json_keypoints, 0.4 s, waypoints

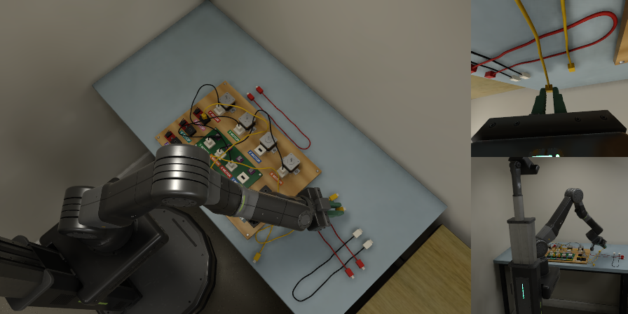R 582 -420 68, 66 -42 -62, 50 86 -4, 13. Base. Camera 230 -498 1237, 20 32 -93, 74 -67 -7
{"arm": {"points": [502.7, -370.0, 143.0, 573.9, -434.2, 69.0, 590.5, -405.9, 67.6]}, "base": [0.0, 0.0, 0.000]}

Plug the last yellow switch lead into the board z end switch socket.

{"arm": {"points": [436.6, -339.3, 181.6, 502.0, -403.0, 103.1, 507.4, -385.2, 95.7]}, "base": [0.1, 0.0, 0.000]}
